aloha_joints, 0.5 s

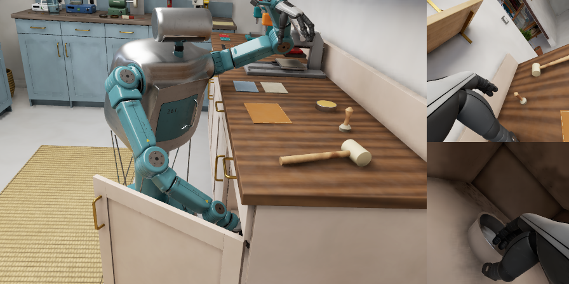R joints 64 12 -83 45 -15 3 69, 648 -25 38, 24 24 -94, 68 65 34, 39, tips 15 20 124, 21 74 126, 4 74 125. L joints 137 40 -50 103 74 -115 52, 539 220 745, 26 0 -97, -97 0 -26, 96, tips 15 12 123, 21 -106 124, 4 -106 125. Torso joints 82. Camera 1200 -938 965, -59 68 -44, 73 68 6
[2.390, 0.702, -0.867, 1.795, 1.285, -2.009, 0.904, 1.00, 0.015, 0.012, 0.123, 0.021, -0.106, 0.124, 0.004, -0.106, 0.125, 1.117, 0.209, -1.450, 0.782, -0.254, 0.052, 1.207, 0.41, 0.015, 0.020, 0.124, 0.021, 0.074, 0.126, 0.004, 0.074, 0.125, 0.082]

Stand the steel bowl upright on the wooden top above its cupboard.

[2.389, 0.702, -0.867, 1.795, 1.285, -2.009, 0.903, 1.00, 0.015, 0.012, 0.123, 0.021, -0.106, 0.124, 0.004, -0.106, 0.125, 1.117, 0.209, -1.449, 0.783, -0.254, 0.050, 1.206, 0.25, 0.015, 0.027, 0.124, 0.021, 0.063, 0.126, 0.004, 0.065, 0.125, 0.082]
